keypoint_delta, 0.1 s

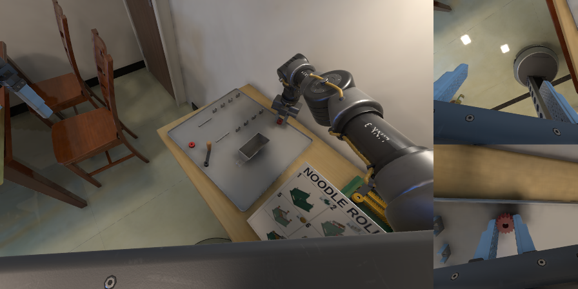R 295 647 568, 1 100 0, 84 0 -54, 24. L -419 278 278, 0 100 0, 99 0 -12, 110. Base. Head -3 56. Camera 673, 0 83 56, 100 0 0

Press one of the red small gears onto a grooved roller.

R504483492512500486473501512 L500500500 B500500500
